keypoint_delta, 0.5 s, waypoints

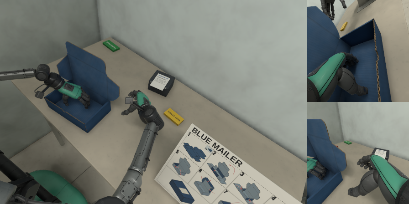R -32 628 502, -59 76 29, 26 -15 95, 80, tips 15 -1 124, 21 94 125, 4 94 125, -13 95 122, -27 93 108. L -291 759 573, 2 100 3, -100 1 5, 82, tips 15 3 124, 21 -95 125, 4 -93 125, -12 -95 122, -28 -94 107. Base. Camera 775, 10 76 64, 99 -13 0

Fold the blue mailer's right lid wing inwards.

R531526525453444557497457531t500501500i500500500m499499500r500500500l500503499 L498521502499498496490503496t498493502i500500500m499493502r500500500l500499499 B500500500
